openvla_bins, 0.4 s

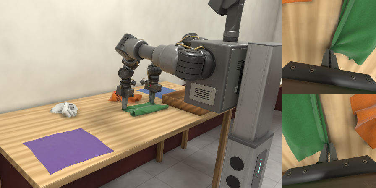R 71 46 1712, -7 96 29, -68 -25 69, 6. L -101 75 1566, -7 96 28, 68 25 -69, 2. Base. Camera 1346, 7 -96 -28

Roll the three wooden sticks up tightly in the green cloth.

130 134 127 128 128 128 16 129 134 127 128 128 128 2 128 128 128
